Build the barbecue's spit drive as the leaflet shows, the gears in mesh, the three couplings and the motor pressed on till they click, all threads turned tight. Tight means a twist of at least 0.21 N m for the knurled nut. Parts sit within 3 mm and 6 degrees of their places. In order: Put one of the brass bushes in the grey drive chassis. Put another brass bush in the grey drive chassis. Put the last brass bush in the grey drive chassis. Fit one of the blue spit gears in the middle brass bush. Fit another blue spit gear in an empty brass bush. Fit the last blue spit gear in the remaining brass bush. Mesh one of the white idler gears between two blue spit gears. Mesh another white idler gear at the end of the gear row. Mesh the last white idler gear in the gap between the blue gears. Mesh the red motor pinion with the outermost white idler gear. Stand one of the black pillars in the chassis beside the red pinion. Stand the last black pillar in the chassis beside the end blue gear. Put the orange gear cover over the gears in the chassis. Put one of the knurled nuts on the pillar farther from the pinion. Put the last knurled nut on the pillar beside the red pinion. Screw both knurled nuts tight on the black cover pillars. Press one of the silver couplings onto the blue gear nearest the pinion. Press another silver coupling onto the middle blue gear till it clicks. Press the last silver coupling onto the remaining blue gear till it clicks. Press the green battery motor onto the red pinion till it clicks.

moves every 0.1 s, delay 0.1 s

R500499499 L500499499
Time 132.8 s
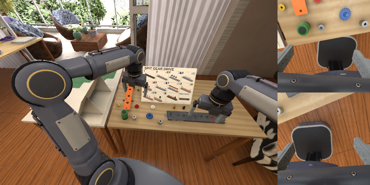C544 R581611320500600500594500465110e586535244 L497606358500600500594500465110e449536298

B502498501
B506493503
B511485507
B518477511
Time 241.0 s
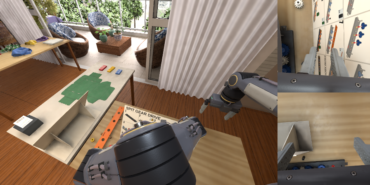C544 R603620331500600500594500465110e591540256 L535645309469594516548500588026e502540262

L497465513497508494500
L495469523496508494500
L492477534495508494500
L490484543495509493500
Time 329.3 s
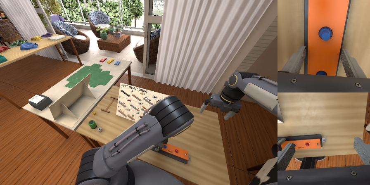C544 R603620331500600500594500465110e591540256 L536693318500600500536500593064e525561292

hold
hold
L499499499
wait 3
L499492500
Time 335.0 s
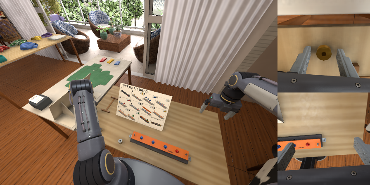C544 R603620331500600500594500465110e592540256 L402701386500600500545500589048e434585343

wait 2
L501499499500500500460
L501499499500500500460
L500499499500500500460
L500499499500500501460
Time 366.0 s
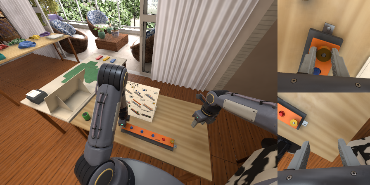C544 R585644326500600500591500541049e593542262 L475688352500600500512500599027e479555328

R474534492500468501500
R474535492500467501500
R476534493501468500500
R475535493501467500500
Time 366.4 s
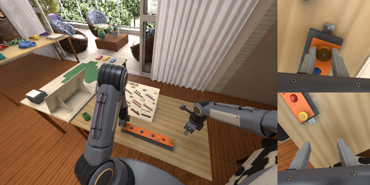C544 R575658324500600500563500578049e594547271 L475688352500600500512500599027e479555328

R475534493500467500500
R476535493500467500500
R480531494501472500500
R483527494500476500500
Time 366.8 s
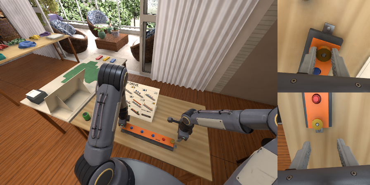C544 R565673321500600500520500598049e593554282 L475688352500600500512500599027e480555328

R487521495500481500500
R492515497500486501500
R497508498
R499502499501498500500
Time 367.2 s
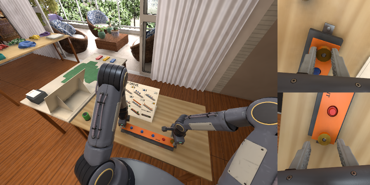C544 R560681320499600499495501600049e592558288 L475688352500600500512500599027e480555328

hold
hold
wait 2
R501500499
R502500499
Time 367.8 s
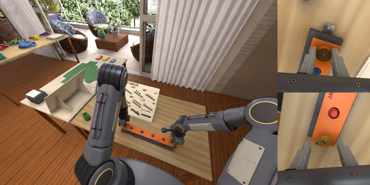C544 R560682320500600500494500600049e591558288 L475688352500600500512500599027e479555328

hold
hold
hold
R500508500
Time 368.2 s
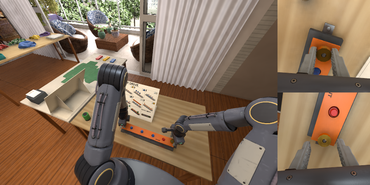C544 R561682320500600500494500600049e591558288 L475688352500600500512500599027e479555328

R500517500
R500517500
R500510500
R500505499500500500500
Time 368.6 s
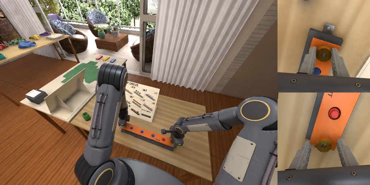C544 R561688320500600500494500600049e590562292 L475688352500600500512500599027e479555328

hold
hold
R500499499500500500460
R500499499500500500460
R500499500500500500460
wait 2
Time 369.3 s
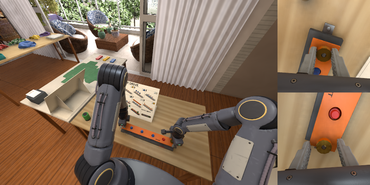C544 R561688320500600500494500600049e590562293 L475688352500600500512500599027e479555328

hold
hold
R500500498500500500464
hold
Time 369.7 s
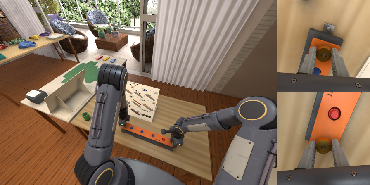C544 R561688320500600500494500600027e590562293 L475688352500600500512500599027e479555328

hold
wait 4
R500500499501511500500 L500499499500511500500
R500500499501524500500 L500499499500525500500
R500500499500540500500 L500499499500540500500
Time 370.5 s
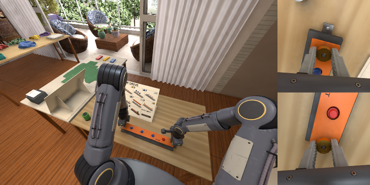C544 R561688320500600500510500600026e588561293 L475688352500600500528500596027e478555328

R500500499500551500500 L500499499500551500500
R500500499500556500500 L500499499500557500500
R500500499500556500500 L500499499500557500500
R500500500500556500500 L500499499500557500500
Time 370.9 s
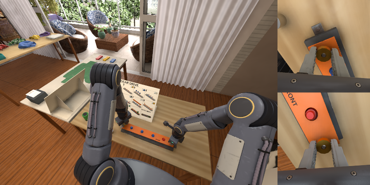C544 R561688320500600500576500565026e580558294 L475688352500600500587500549027e471555329

R500500500500556500500 L500499499500557500500
R500500500500557500500 L500499499500557500500
R500500500500558500500 L500499499499558500500
R501500500500556500500 L500499499500557500500
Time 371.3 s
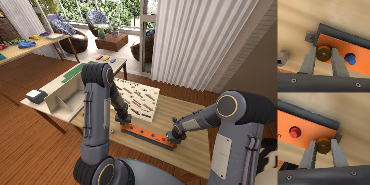C544 R561688320500600500599500488026e571556295 L476688352500600500595500469027e464555330

R501500500500557500500 L500500499500558500500
R501500500500556500500e483499502 L500500499500557500500
R501500499500557500500 L500500499500557500500
R501500499500556499500 L500500499500556500500
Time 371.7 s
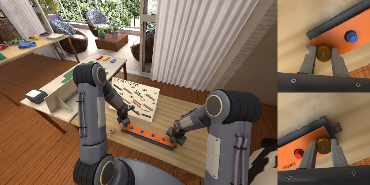C544 R561688320500600500559500419025e563555295 L476689352500600500540500408027e456557331

R501500499500555499500 L500500499500557500500
R501500499500556500500 L500500499500558500500
R500500499500556500500 L500500499500557500500
R501500499500557500500e482502501 L500500499500558500500
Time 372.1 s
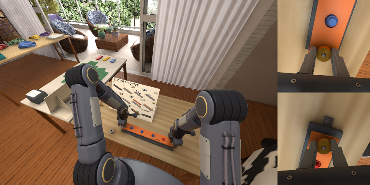C544 R561688320500600500481500402025e555556296 L476689352500600500459500409027e447559332

R501500499500556500500 L500500499500556500500
R501500499500557500500 L500500499500557500500
R501500499500557500500 L500500499500558500500
R501500499500556500500 L500500499500557500500
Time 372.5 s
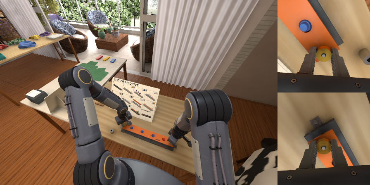C544 R561688320500600500416500446025e546557296 L476688352500600500406500467027e440563333

R501500499500557500500e477506501 L500500499500558500500
R501500499500557500500 L500500499500559500500
R501500499500554500500 L500500499500556500500
R501500499500545500500 L500500499500547500500
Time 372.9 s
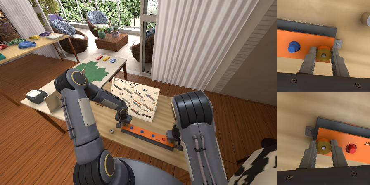C544 R561689320500600500403500523025e537560296 L476689352500600500412500547027e434566333

R501500499500533500500 L500500499500534500500
R501500499500518500500 L500500499500518500500
hold
hold
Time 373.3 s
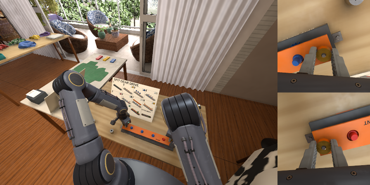C544 R561689320500600500415500553025e532561296 L476689352500600500432500573027e433567333

hold
R501500499500499500512 L500500499500500500510
hold
hold
hold
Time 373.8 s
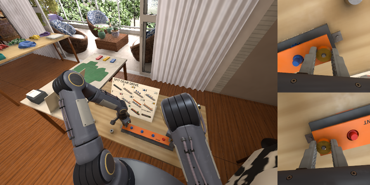C544 R561689320500600500415500553032e532561296 L475689352500600500432500573037e433567333

L501499499500499500500
hold
R500499498500493500500 L501498498500493500500
R500499499500483500500 L501499498500483500500
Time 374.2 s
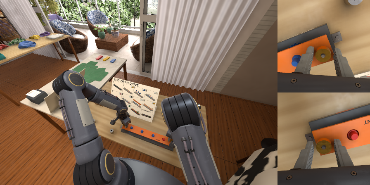C544 R561689320500600500413500550037e533561296 L475689352500600500429500570037e433567333

R500500499500469500500 L501499499500469500500
R501500499500455500500 L500499499500455501500e508496500
R501499499500445500500 L500499499500445501500
R501499498500443500500 L501500499500443500500
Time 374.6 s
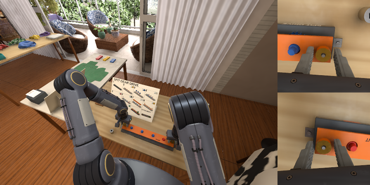C544 R561688320500600500400500493037e540558296 L475688352500600499402500519037e436565333

R500499498500442500500 L501499499501442500500
R500500499500442500500 L500499499500442500500
R500500499500442500500 L500499499500442500500
R500499500500444501500 L500499499500443501500
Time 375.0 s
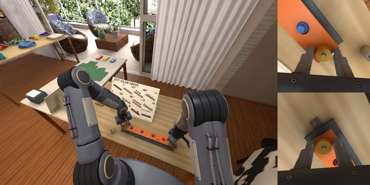C544 R561689320501600500440500420037e549556296 L475689352501600500421500439037e442562332

R501499499500444501500 L501499499500443501500
R501499499500443500500 L501499499500442500500
R500500498500444500500 L500499499500444500500
R499500499500442500500 L500499498500442500500
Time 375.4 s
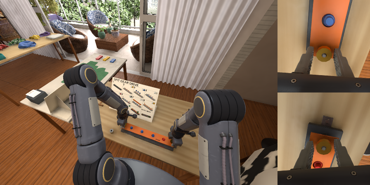C544 R561688320500600500516500401037e557555296 L475688352500600500490500400037e450558332

R500500499500442500500 L500499498500442501500
R501499499500444500500 L500500499500443501500
R501499499500444500500 L501500499500443500500
R500499499500444500500 L501499499500444500500
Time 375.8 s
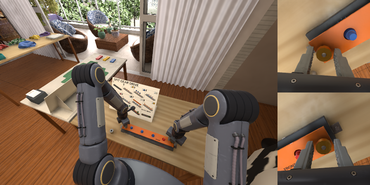C544 R561688320500600500584500445037e565555295 L475689352500600500567500426037e458556331

R500500499500442500500 L500499499500442500500
R500500499500442500500 L500499499500442500500
R500500499500443500500 L500499499500443500500
R500499499500443500500 L500499499500443501500
